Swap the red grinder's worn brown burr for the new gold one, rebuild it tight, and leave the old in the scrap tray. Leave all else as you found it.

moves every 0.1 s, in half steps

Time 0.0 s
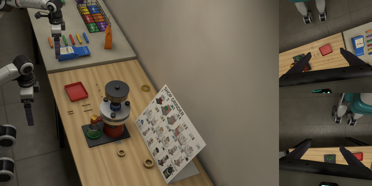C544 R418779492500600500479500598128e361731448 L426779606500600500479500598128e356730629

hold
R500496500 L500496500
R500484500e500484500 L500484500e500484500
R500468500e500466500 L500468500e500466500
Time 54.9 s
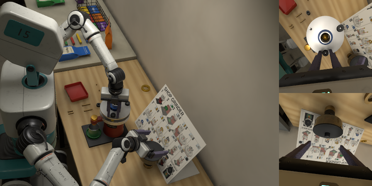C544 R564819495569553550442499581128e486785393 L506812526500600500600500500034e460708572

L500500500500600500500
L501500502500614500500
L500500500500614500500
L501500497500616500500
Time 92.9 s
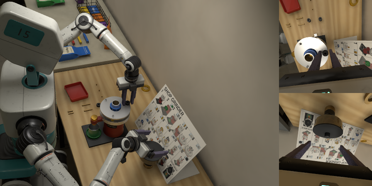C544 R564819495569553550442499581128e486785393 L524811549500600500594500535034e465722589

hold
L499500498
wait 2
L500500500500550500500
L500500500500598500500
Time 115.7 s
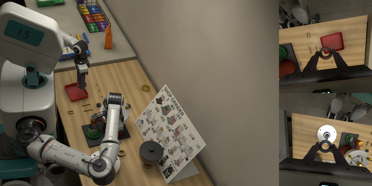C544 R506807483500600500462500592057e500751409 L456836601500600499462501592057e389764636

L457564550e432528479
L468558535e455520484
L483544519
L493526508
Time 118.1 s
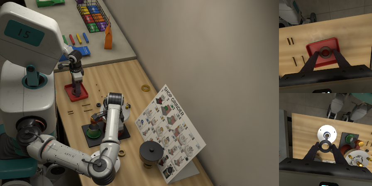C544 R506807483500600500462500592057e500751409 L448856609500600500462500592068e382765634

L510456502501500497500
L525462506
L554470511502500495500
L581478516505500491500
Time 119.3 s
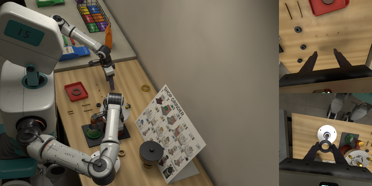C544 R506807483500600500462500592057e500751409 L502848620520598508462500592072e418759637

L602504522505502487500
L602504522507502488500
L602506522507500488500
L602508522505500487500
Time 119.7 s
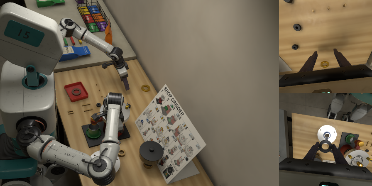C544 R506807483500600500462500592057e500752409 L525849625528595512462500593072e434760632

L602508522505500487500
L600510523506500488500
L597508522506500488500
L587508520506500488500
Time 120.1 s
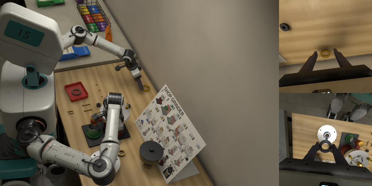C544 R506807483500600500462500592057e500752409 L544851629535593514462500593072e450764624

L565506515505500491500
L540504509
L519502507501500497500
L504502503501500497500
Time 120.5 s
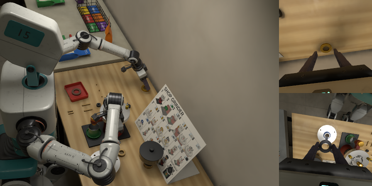C544 R506807483500600500462500592057e500752409 L555852631539591516462500593072e457768618

hold
hold
hold
L500514504
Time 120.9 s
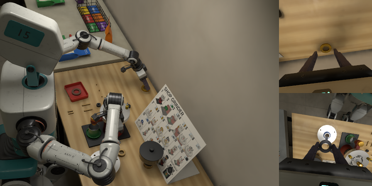C544 R506807483500600500462500592057e500752409 L555852631539591516462500593072e456768618

L499530507
L500536504
L501530502
L502516499
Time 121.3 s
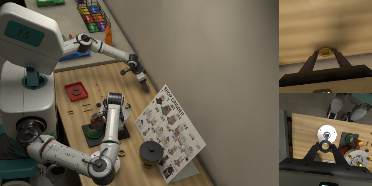C544 R506807483500600500462500592057e500752409 L555858632539591516462500593072e458772617

L500506500
hold
L498500501500500500460
L500500500500500500460
L500500500500500500460
hold
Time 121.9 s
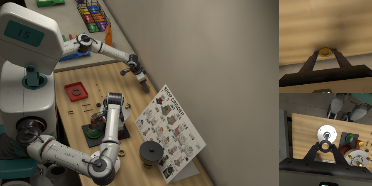C544 R506807483500600500462500592057e500752409 L555859632539591516462500593066e458772616

L500500500500500500460
L498500501500500500490
L500496500500500500490
L500476500500500500490
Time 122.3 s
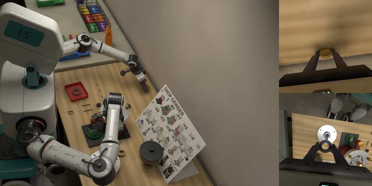C544 R506807483500600500462500592057e500752409 L554859632539591516462500593055e458772617

L497452495
L489432477e481448520
L477422458e473442526
L469422440
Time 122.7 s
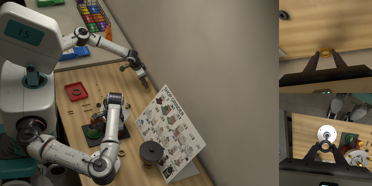C544 R506807483500600500462500592057e500751409 L553848628539590516462500593055e454762621

L462432427
L459438420
L457442416
L456446414
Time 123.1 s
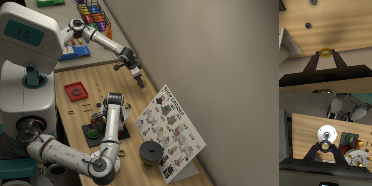C544 R506807483500600500462500592057e500751409 L543831610540590516462500593055e448754625

L457450412
L457452412
L455454411e507466488
L454456409
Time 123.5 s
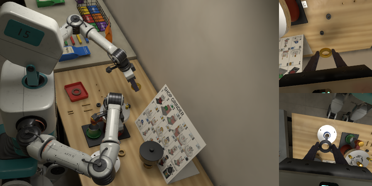C544 R506807483500600500462500592057e500751409 L533821591540590516462500593055e447747624

L453456407
L456458408
L456460408
L453462407
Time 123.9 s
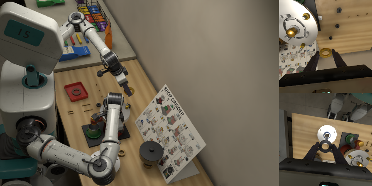C544 R506807483500600500462500592057e500751409 L524813573539590516462500593055e451741619

L454462409
L453466407e532460451
L454470409
L460484422500498500500
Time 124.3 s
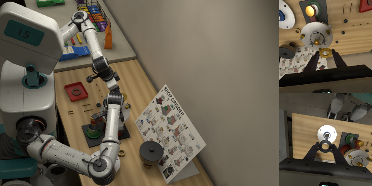C544 R506807483500600500462500592057e500751409 L514805553539590516462500593055e458732609

L469498440
L483512464
L493520486
L498516496
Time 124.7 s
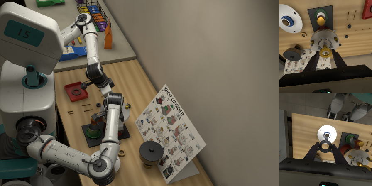C544 R506807483500600500462500592057e500751409 L508805542539590517461500592055e463731602

hold
hold
hold
hold
L496514500
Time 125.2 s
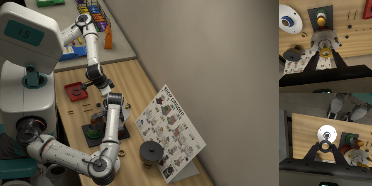C544 R506807483500600500462500592057e500751409 L508806542539591517461500592055e463732602

L493530499
L495540498
L498542501
L500538500
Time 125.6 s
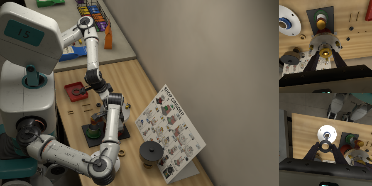C544 R506807483500600500462500592057e500751409 L507815542539591517461500592055e465736602

L500530500
L500516500
hold
L497500499
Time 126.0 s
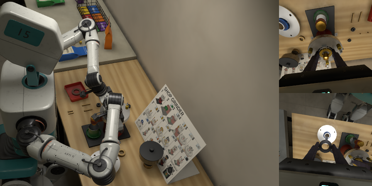C544 R506807483500600500462500592057e500751409 L507819542539590517461500592055e466738601

hold
L500500500500500500510
hold
hold
hold
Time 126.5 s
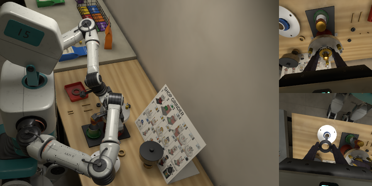C544 R506807483500600500462500592057e500751409 L507819542539591516461500592055e466738601

hold
hold
L500496500
L500480500
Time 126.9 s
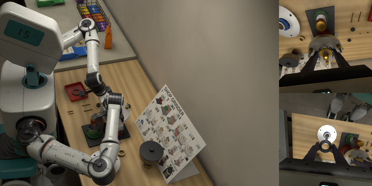C544 R506807483500600500462500592057e500751409 L507818542539591517461500592065e466738601

L498458501500498500475
L495440509499490503500e482466504
R499500503 L489434523499478503500e477462507
R501498520 L482442544499472503500e468470522
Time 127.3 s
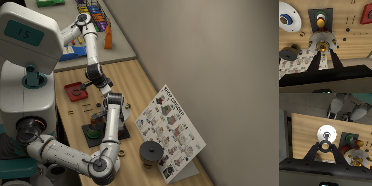C544 R506807484500600500462500592057e500751409 L505805545536591520451500587040e462731603

R501496544 L474456566499470503500
R504494572 L468472580497466504500
R503494589 L464486586497466504500
R503492598 L461496590497466504500
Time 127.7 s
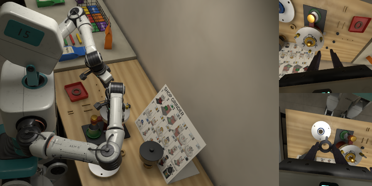C544 R507806500499600499462500592057e505750424 L498800563528592526431501572040e452730613

R503492603e514484598 L462504592499464503500e443512552
R504494605 L461508590499464503500e441514548
R503494603 L462512587497466504500e441522544
R505496602 L464516582497468504500
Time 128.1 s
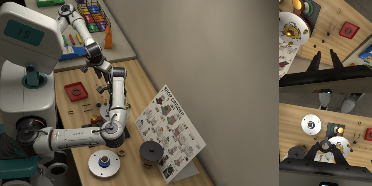C544 R507805520499600499462500592057e507747446 L491801580520593530416501554040e439734625

R503498598 L468520576499470503500
R503502585 L479520552500478500500
R504506567 L487518528500486500500
R503512539 L494512512
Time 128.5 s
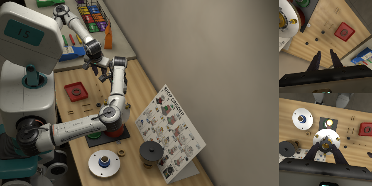C544 R508806541499600499462500592057e504747465 L485806593513594531408500538040e430740630

R502516514 L499504503501498502500
R502510504
hold
hold
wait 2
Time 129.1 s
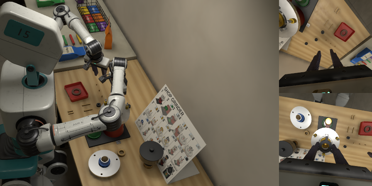C544 R508808542500600500462500592057e503748467 L485806593513594532407500538040e430740630

R499514498 L500500500
R497528499
R498534501
R500532500
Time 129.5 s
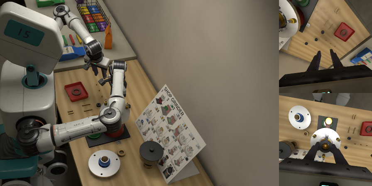C544 R508812541500600500462500592057e504751467 L485806593513594532408500538040e430740630

R500528500
R500522500
R500512500
hold
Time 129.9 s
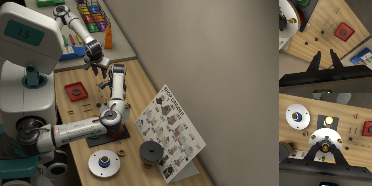C544 R508818541500600500462500592057e504753466 L485806593513594532408500538040e430740630

hold
R500500500500500500513
hold
hold
hold
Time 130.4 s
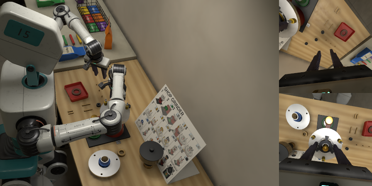C544 R508818541500600500462500592070e504753466 L485806593513594532408500538040e430740630

hold
hold
R500490500 L505500506498496501500
R500470500 L513500518496490502500
R500452496499500498492 L520502524494482501500
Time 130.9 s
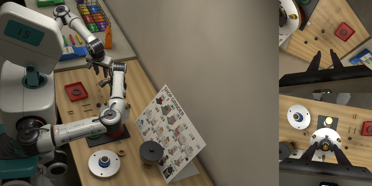C544 R508813541500600500462500592070e504752466 L487806595510595530406500533040e430740631

R498442487 L526502525492476502500
R496446469500500500500 L528502522492474502500
R494460445 L528502517492474502500
R490478425 L528502513494472501500
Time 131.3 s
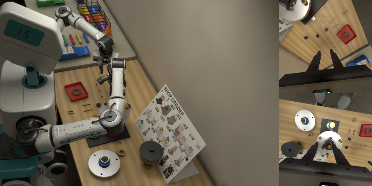C544 R507803534501600500462500592062e505746460 L493807599504596526401500516040e432741630

R490498410 L529502508493472499500
R488512401 L528502507493472499500e519492489
R488522401 L527502505493472499500
R486528402 L528500502493472499500
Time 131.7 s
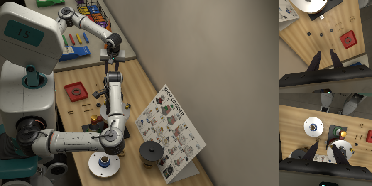C544 R505805514501600501462500592062e507748439 L499807601498598521400500494040e437740628

R487534404e491514402 L528502502493472499500
R490542410e486522411 L528502502492472497500
R490554416e482530417 L528502502494472496500
R492568428 L527504500495474498500
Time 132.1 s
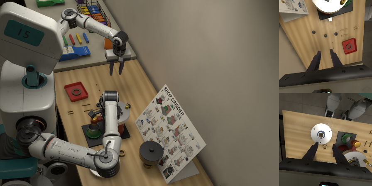C544 R502814494501600500462500592062e504753418 L505808601496599514404500472040e441740626

R494580445 L526504499495474498500
R495588462 L528502498494472496500
R498588477 L528502498493472495500
R498574487 L528502498494472496500
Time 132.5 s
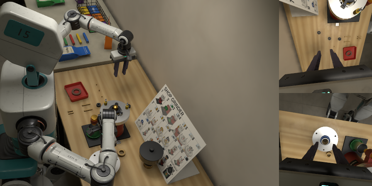C544 R501833484500600500462500592062e501763409 L511808601495600509412500452040e445741624

R497552495 L528502498494472496500
R499530498 L528502498496472495500
L528502498496472495500
L527502496496472495500
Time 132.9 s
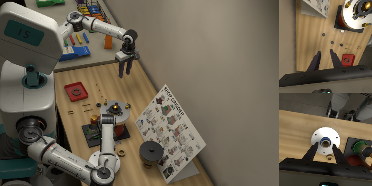C544 R501841484500600500462500592062e501767409 L518809600497600503426499432040e448742622

L525502497495474494500
L522502496497478495500
L519502498498484496500
L512502497499490498500
